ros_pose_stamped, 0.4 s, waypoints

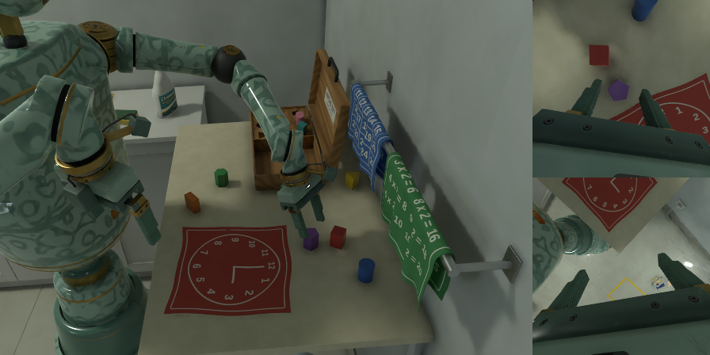R 320 -236 351, 6 17 -98, 94 -34 0, 110. L 579 96 73, 30 -16 -94, -45 -89 0, 61. Base. Camera 642 -684 805, -17 78 -60, 98 19 -4
right_pose: {position: {x: 0.3199, y: -0.2364, z: 0.3506}, orientation: {x: -0.817, y: -0.570, z: -0.071, w: 0.052}}
right_gripper: {position: 0.1100}
left_pose: {position: {x: 0.5789, y: 0.0958, z: 0.0734}, orientation: {x: 0.958, y: -0.227, z: 0.168, w: 0.042}}
left_gripper: {position: 0.0608}
base: {forward: 0.0000, left: 0.0000, turn_left: 0.000}

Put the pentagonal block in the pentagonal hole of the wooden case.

right_pose: {position: {x: 0.3197, y: -0.2364, z: 0.3506}, orientation: {x: -0.817, y: -0.570, z: -0.071, w: 0.052}}
left_pose: {position: {x: 0.5785, y: 0.1004, z: 0.0416}, orientation: {x: 0.959, y: -0.222, z: 0.168, w: 0.041}}
